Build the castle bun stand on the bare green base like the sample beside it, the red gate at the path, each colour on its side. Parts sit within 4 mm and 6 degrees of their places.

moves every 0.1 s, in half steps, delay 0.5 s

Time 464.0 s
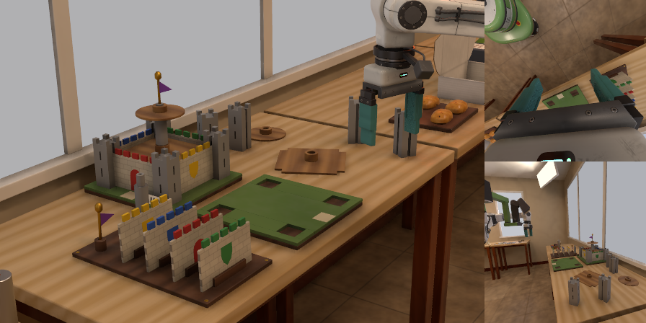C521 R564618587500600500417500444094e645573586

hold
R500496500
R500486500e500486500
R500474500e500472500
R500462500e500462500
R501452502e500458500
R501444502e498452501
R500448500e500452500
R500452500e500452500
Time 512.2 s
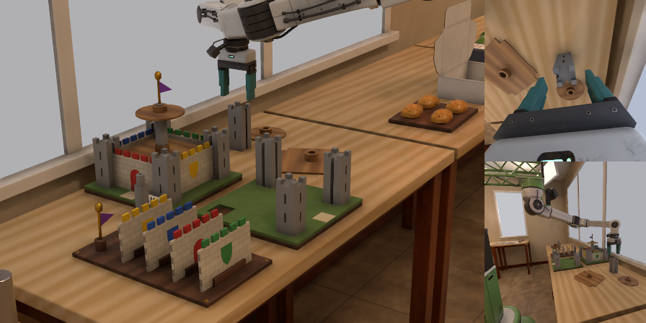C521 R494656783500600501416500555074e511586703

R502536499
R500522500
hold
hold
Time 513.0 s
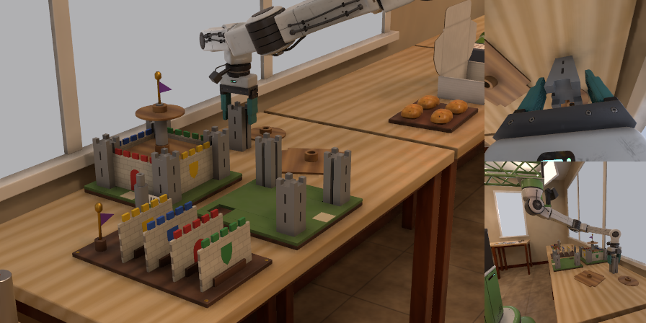C521 R495673784500600500416500555074e515594707

hold
hold
hold
hold
hold
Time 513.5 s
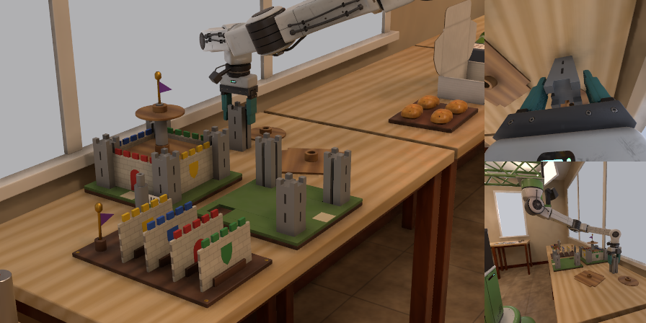C521 R495673784500600500416500555059e515594707

hold
R500488500
R501472497
R506458490e484478479
R515450478e479476466
R536446453e476482436
R552444428e476486410
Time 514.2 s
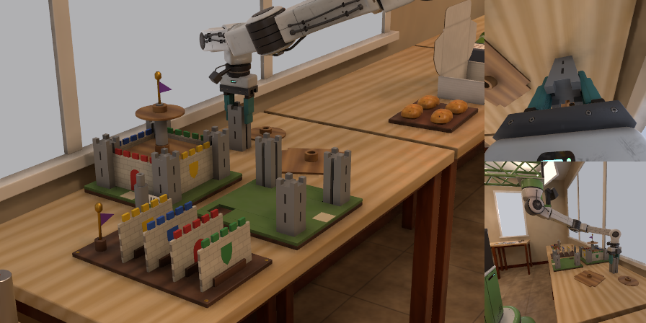C521 R495673784500600500416500555050e515594707

R560444410499502498500e479488400
R564444404499502498500e486486398
R562444400e491484400
R558442398e496480402
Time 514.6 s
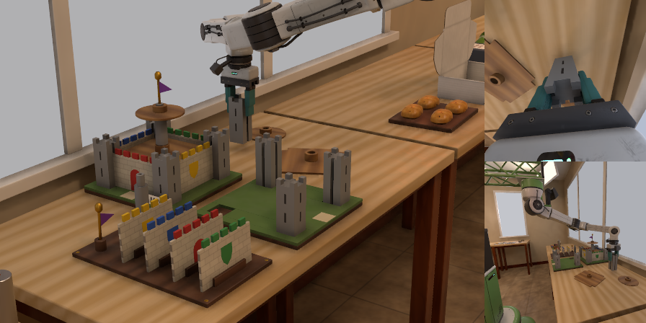C521 R497664781500600500416500555050e511590698

R550440395499502498500e502478399
R542436393e507472400
R532436391
R519438389497502499500
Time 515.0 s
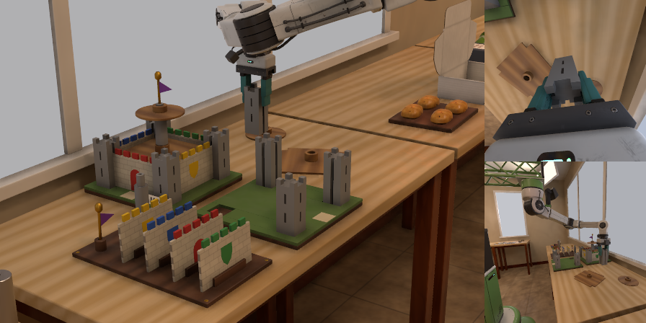C521 R508654765500600500417499555050e508588682

R503446384
R487458380499502498500
R468476379e562474375
R452490383500502500500
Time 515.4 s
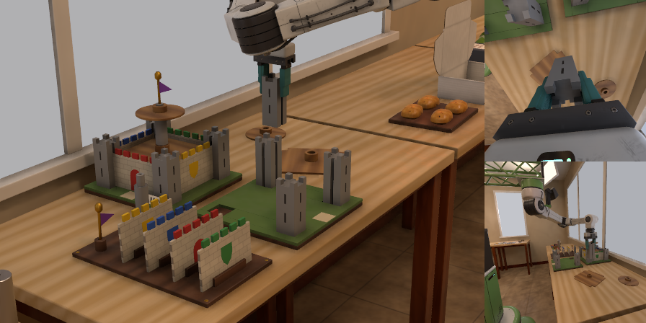C521 R520640740500600501417499556050e509581655

R440508389
R431526399
R427546408
R426560415498502501500e544514460
